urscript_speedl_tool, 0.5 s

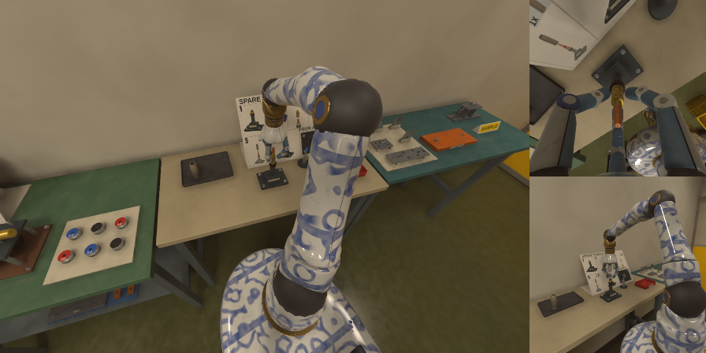R 32 534 559, 1 100 0, 56 0 -83, 27, tips 0 -21 146, 19 10 147, -18 10 147. Base. Camera 677, 0 76 65, 100 0 0

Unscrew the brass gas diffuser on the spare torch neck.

speedl(in_tool([0.000, 0.000, 0.000, 0.00, 0.00, 0.00]), a=5)
rq_move(227)
set_thumb([0.000, 0.013, 0.001])
set_index([-0.011, -0.004, 0.001])
set_middle([0.010, -0.007, 0.000])
set_base([0.000, 0.000, 0.000])
